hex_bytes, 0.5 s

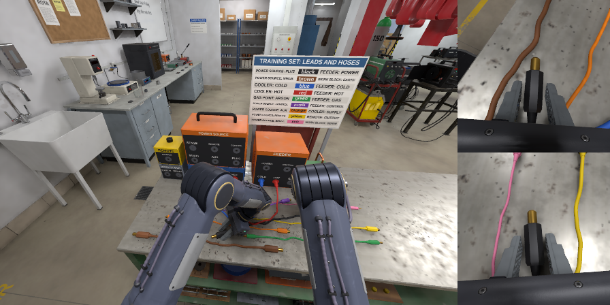R 428 674 450, 64 77 8, 12 0 -99, 29. L -25 673 357, -62 77 -18, -28 0 96, 29. Base. Camera 690, 0 59 81, 100 0 0

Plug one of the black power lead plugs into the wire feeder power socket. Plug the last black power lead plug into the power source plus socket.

7FC7FF7FF800800800FF27FA7FC803800800800FF2800800800
